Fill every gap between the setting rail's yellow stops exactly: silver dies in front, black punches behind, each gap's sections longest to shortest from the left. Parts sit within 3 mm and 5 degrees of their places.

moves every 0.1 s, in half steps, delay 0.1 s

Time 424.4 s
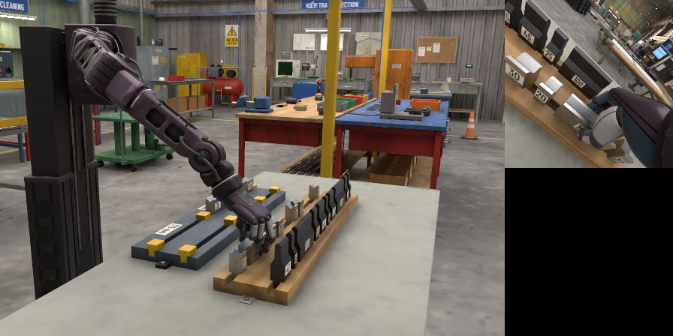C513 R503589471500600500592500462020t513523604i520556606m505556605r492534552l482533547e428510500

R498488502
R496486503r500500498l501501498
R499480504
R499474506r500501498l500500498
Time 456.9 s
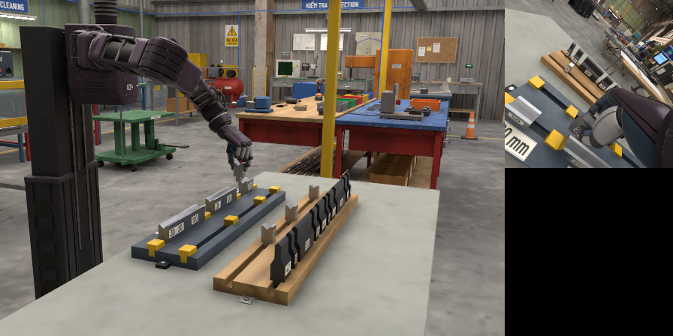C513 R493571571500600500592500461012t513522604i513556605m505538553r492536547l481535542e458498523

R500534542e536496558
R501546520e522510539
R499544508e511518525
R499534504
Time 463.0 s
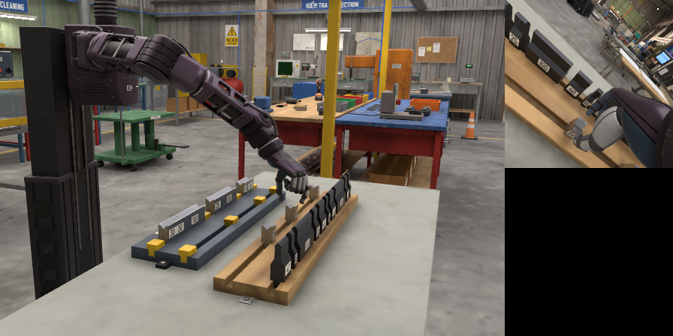C513 R526582527500600500592500462023t513515604i513564605m505536562r492534555l482532550e451501515

R496532503t500505500i500495500
R498524502t500504500i500494500
R498514502t500504500i500494500
R498504502t500504500i500494500
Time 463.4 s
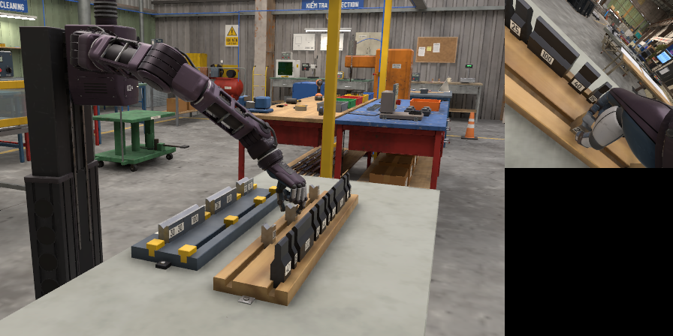C513 R526587527500600500592500462014t513520604i512558606m505536562r492534555l482532550e452505516

Rt500504500i500499500
Rt500503499i501494498
Rt501508498i502488497m500500498r500500498l500501499
Rt502513496i503482495m500500497l501500498
Rt501514496r500500497
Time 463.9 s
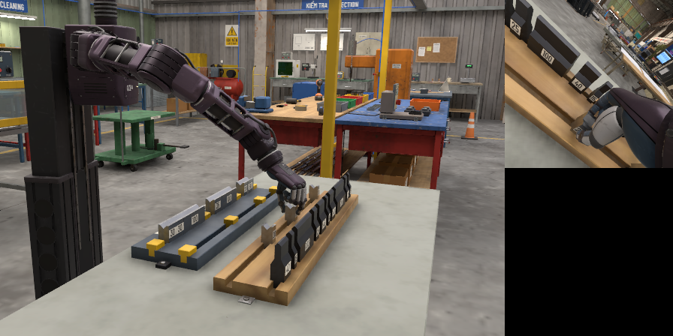C513 R526587527500600500592500462011t513522604i513556606m506536561r492534554l482533549e452505516

Rt501514496m500500497l501500498
R498494502m500500497r500500498l500500498
R498490502r500500498l500500498
R498482502m500500497r500500498l500500498
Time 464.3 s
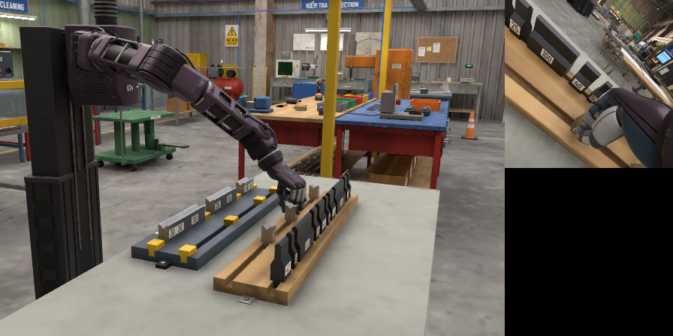C513 R526587527500600500592500462011t513522604i513556606m506536557r492533551l483533546e452505516

R496474503
R496472503m500500497r500500498l500500498
R499476504
R500482502
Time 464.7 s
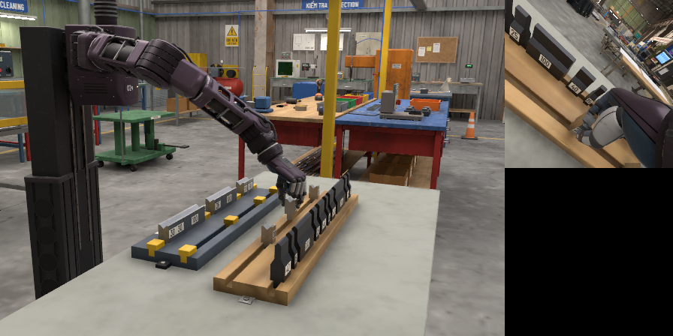C513 R526582527500600500592500462011t513522604i513555606m506537554r492533549l482533544e451502514

Rm500501499r500501499l500501499
R498496502
hold
R494496503
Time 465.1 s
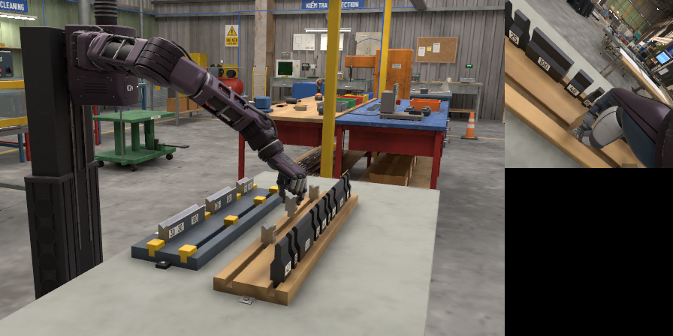C513 R526581527500600500592500462012t513522604i513555606m506537553r492534548l482534543e451501514

R483488508t502515496r499501499l500501499
R468478519
R449472541
R438468563500502500500
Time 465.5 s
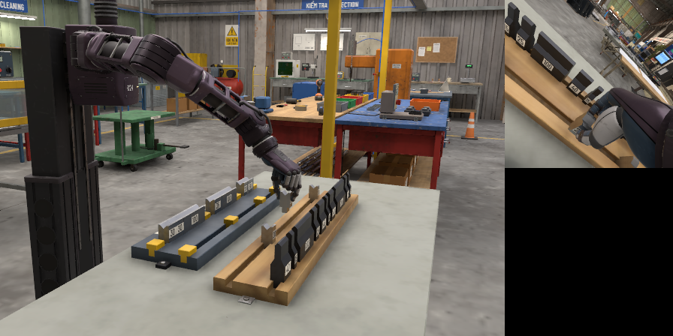C513 R520578531500600500592500462012t513522604i513555606m506537553r491535547l482535543e447499511

R437474581
R442484593e512494511
R449494600e526502525
R453500601e533506532
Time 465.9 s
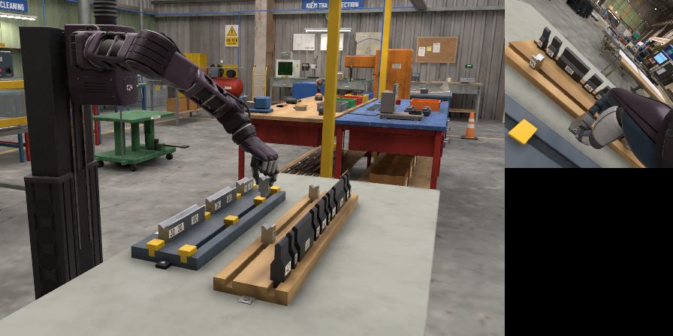C513 R508574549501600500592499461012t513522604i513555606m506537553r491535547l482535543e448498512

R451506598
R448506590498502500500
R450508576e539504549
R454510561e539484551
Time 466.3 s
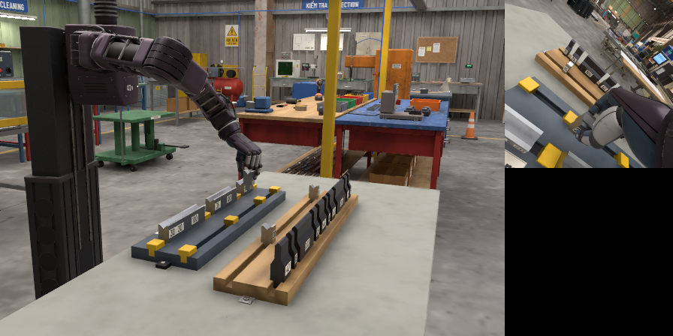C513 R497576568501600499592499460012t513522604i513555606m506537553r491535547l482535543e456501521

R466508543e530482540
R476506528e515498524
R486504514e505504509
Re503500506
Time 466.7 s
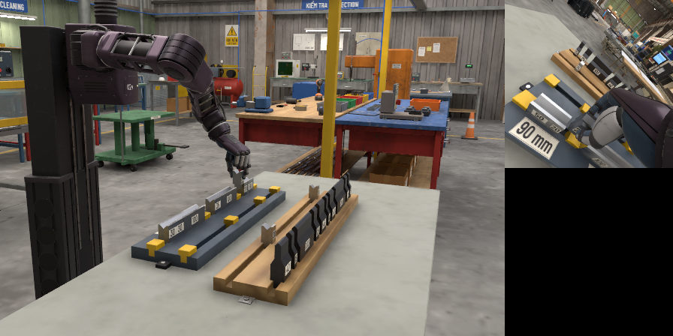C513 R492578575501600499592499460012t513522604i513555606m506537553r491535547l482535543e460499527

hold
hold
hold
R499500504502498500500
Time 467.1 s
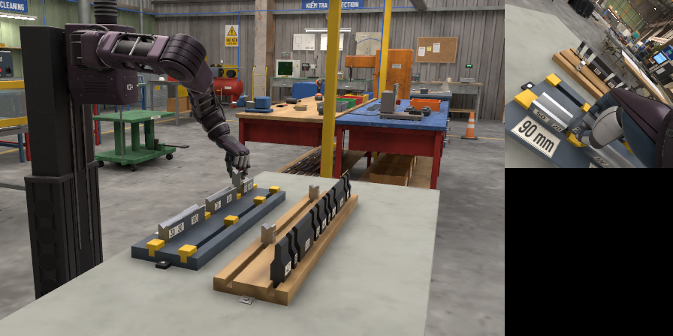C513 R492578575501600500592499460012t513522604i513555606m506537553r491535547l482535543e461499527

R501502508
R501504508
R501504508
R501506506
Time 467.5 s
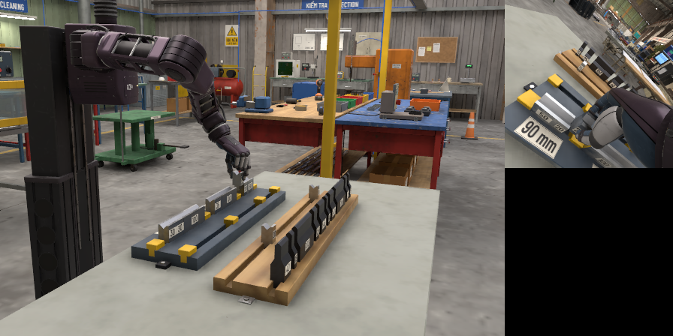C513 R492579576501600500592500461012t513522604i513555606m506537553r491535547l482535543e461500528

R499506504
R498506502
R498506502
R498508502
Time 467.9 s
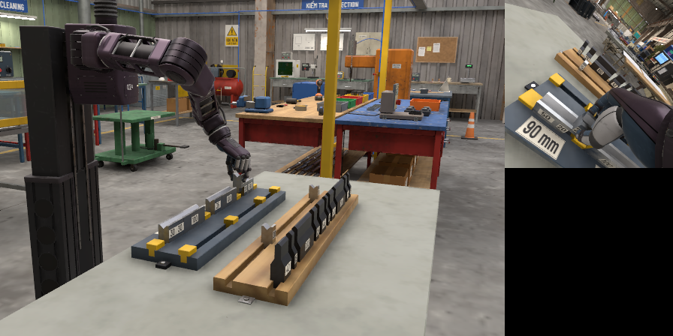C513 R493581576501600500592500461012t513522604i513555606m506537553r491535547l482535543e461501528

R498508502
R498508502
R496510503500498498500
R496510503
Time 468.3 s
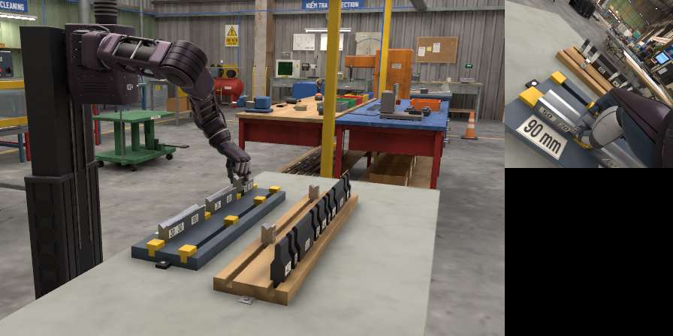C513 R493583576501600500592499461012t513522604i513555606m506537553r491535547l482535543e461503528

R498510502500500500500
R498508502
R498508502
R498508500
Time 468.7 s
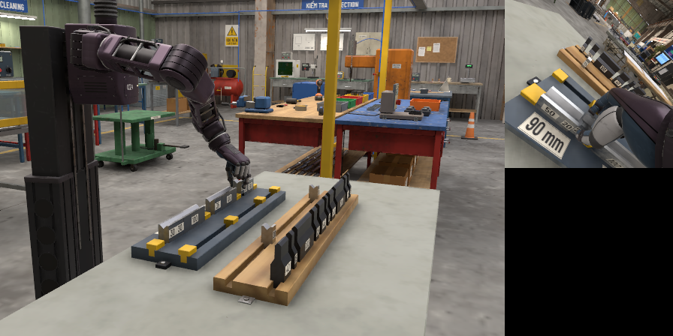C513 R493585576501600501592499461012t513522604i513555606m506537553r491535547l482535543e461505529

R498508502
R498508502
R498506502
hold
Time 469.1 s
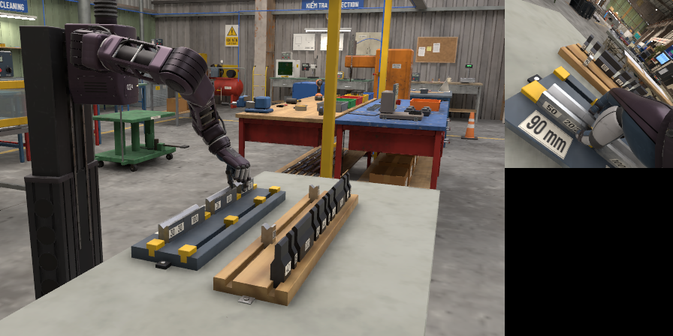C513 R493587576501600501592499461012t513522604i513555606m506537553r491535547l482535543e461506529

hold
R498500500t501508498i501492498
Rt500499500i500499500
R496498501t500498500i500502500
Rt500496500i500504500
R498498500t499492500i500509499m500499502r500500501l500500501
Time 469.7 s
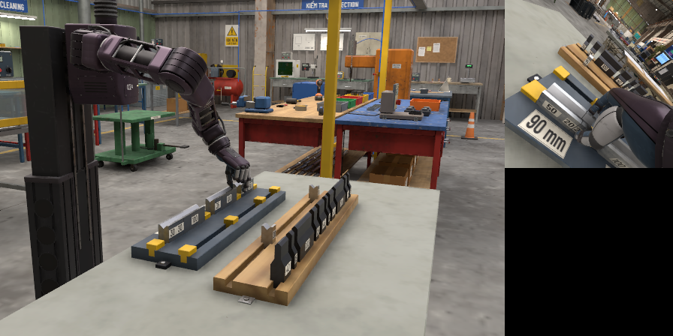C513 R492587576501600501592499461017t513519604i513559606m506537553r491535547l482535543e461506529

R498494502t500494500i500509499m500500505l500499504e502492502
R498478502t499496500i499505500m500499506r500499505e502482500
R500460502t500499500m500499506r500499504l500499502e499472492
R501450492m500500504l501499503e494464485
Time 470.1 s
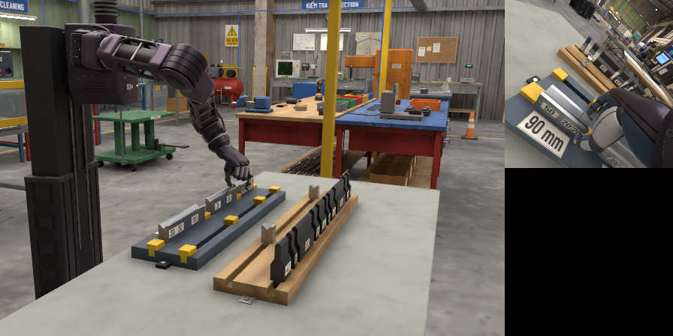C513 R492583576501600501592499461025t513514604i513566606m506536559r491534551l481534546e461503528

R501450478i500499500m500500503r500500502l501499503e486458472
R507462447l501499503e469464452
R511476418r500500502e452472432
R513490401r500500502l500500501
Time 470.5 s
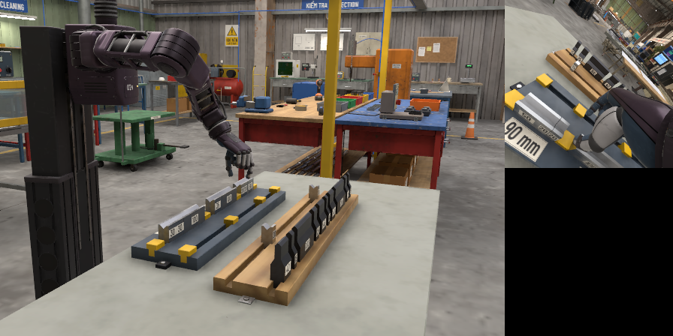C513 R494575564501600501592499461024t513514604i513565606m506536562r491534554l482532549e454495518

R514498395e429502427
R515502393r500500501
R514502395
R513502393500500500500
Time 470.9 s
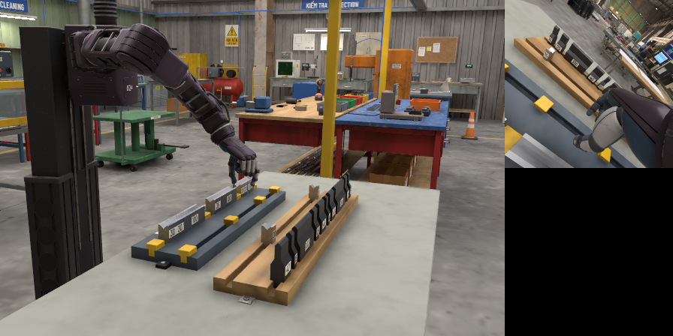C513 R497575541501600501592499461024t513514604i513565606m506536562r491534555l482533550e440495505

R515502391
R515502391
R515502393498500500500
R515502393
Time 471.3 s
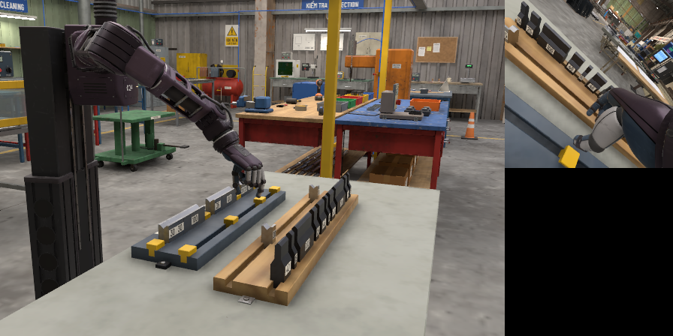C513 R500576517500600500592500462024t513514604i513565606m506536562r491534555l482533550e429495498

R518502395
R526506399
R534508408
R537510434
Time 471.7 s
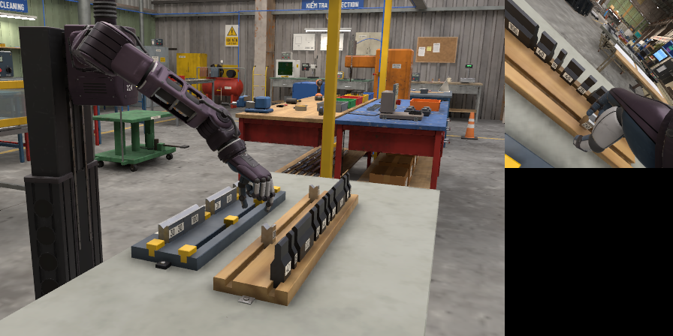C513 R506577495499600500592501462024t513514604i513565606m506536562r491534555l482533550e429495498

R535508463
R520506485e501540504
Re485538494
hold
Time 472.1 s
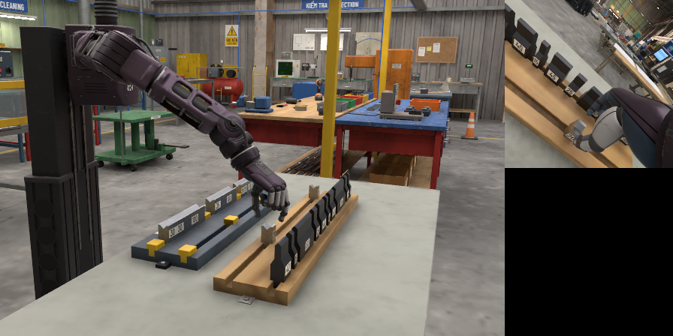C513 R511579490499600500592501462024t513514604i513565606m506536562r491534555l482533550e431501500

hold
R499510504
R499524504t500505500i500494500
R498532502
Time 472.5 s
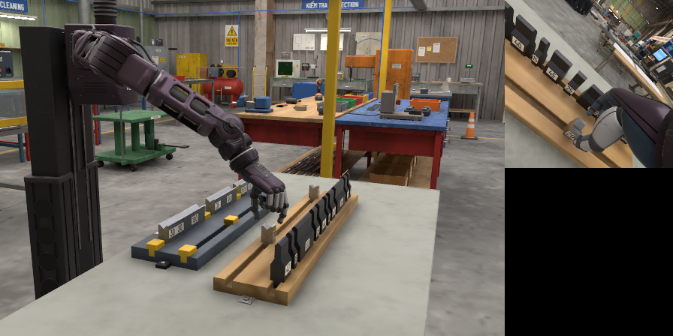C513 R510582490499600500592500461023t513514604i513564606m506536562r491534555l482533550e432502500

R498530502t500505500i500494500
R498522502t500504500i500494500
R498514502t500504500i500494500
Rt500504500i500498500
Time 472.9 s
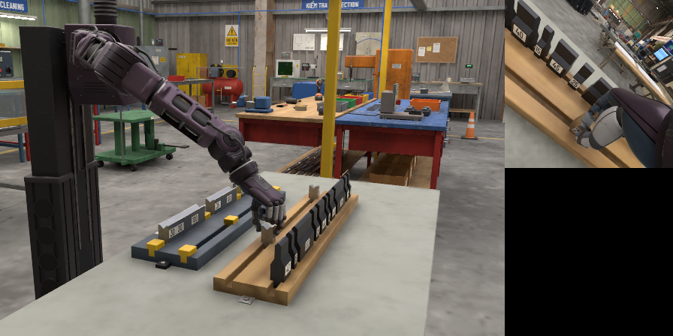C513 R511587490500600500592500462014t513520605i512557606m506536562r491534555l482533550e433505501

Rt499502500
Rt500505499i501492498
Rt501510497i502486496m500500498r500500498l501501498
Rt502514496i503482494m500500497
Rt501514496r500500498
Rm500500497r500500498l500500498
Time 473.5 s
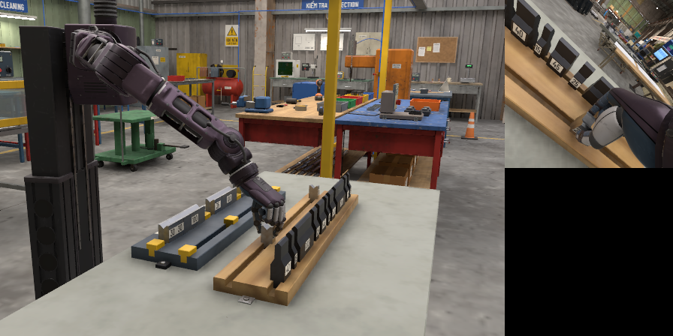C513 R511587489500600500592500462011t513522604i513555605m506536560r492534553l482533548e433505501

R499494504m500500497r500500498
R499490504r500500498l500500498
R498482502t501514496m500500497r500500498l500500498
R496474503
